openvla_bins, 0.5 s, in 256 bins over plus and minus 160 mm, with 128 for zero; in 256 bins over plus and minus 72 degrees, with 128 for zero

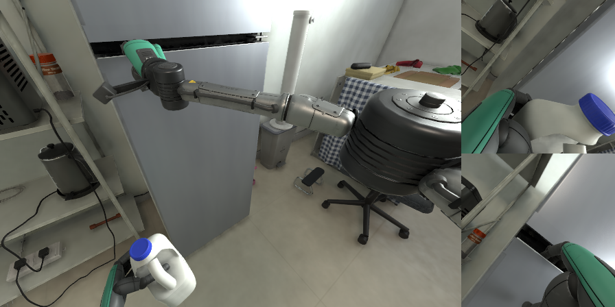R -241 -207 460, -48 1 88, -32 -93 -17, 56, tips 15 11 124, 21 86 125, 4 79 125, -13 83 122, -28 90 108. L -192 257 456, 69 -29 66, 72 31 -62, 61, tips 5 -5 123, 21 -80 125, 4 -82 126, -12 -86 121, -26 -88 109. Base. Head 0 24. Camera 608, 0 -79 -61

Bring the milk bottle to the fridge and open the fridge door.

134 133 122 128 126 126 117 128 128 128 127 125 128 128 131 127 128 128 128 127 125 128 128 128 128 128 128 128 122 128 128 128 128 128 128 128 128 128 128 128 128 128 128 128 128 128 128 128 128
